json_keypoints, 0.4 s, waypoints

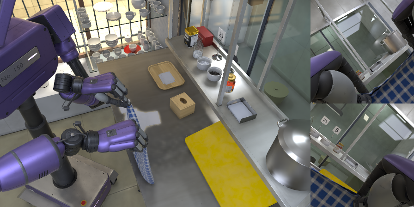R 816 -35 462, 42 35 -84, 61 57 55, 0, tips 27 67 219, 29 93 221, 11 79 110, -17 75 98, -38 73 89. L 620 160 465, 59 29 -75, -68 -32 -66, 0, tips 27 -65 218, 29 -91 220, 11 -79 109, -18 -75 98, -38 -73 89. Camera 1171 -641 1476, -29 62 -73, 91 42 -1
{"right": {"points": [765.4, -77.1, 562.3, 809.8, -41.0, 456.4, 822.0, -29.5, 467.3], "thumb": [26.5, 67.0, 219.0], "index": [28.8, 92.6, 220.6], "middle": [11.3, 79.0, 110.0], "ring": [-17.2, 75.4, 97.9], "little": [-38.4, 72.9, 89.3]}, "left": {"points": [549.7, 124.8, 555.8, 613.4, 156.6, 458.6, 627.0, 162.9, 471.8], "thumb": [26.7, -65.2, 218.4], "index": [28.9, -90.7, 220.0], "middle": [11.1, -78.9, 109.5], "ring": [-17.9, -75.0, 98.1], "little": [-38.5, -73.5, 88.8]}}

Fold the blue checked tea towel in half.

{"right": {"points": [765.9, -76.6, 568.7, 810.7, -40.2, 463.0, 822.9, -28.8, 474.1], "thumb": [27.8, 83.1, 214.3], "index": [31.3, 76.8, 215.8], "middle": [11.6, 78.7, 110.2], "ring": [-17.5, 75.9, 97.3], "little": [-37.7, 72.1, 90.1]}, "left": {"points": [549.9, 124.5, 561.0, 614.4, 156.6, 464.4, 628.2, 163.0, 477.9], "thumb": [27.3, -80.0, 213.9], "index": [31.7, -76.8, 215.6], "middle": [11.1, -79.4, 109.5], "ring": [-18.3, -75.0, 97.5], "little": [-37.6, -73.4, 88.9]}}
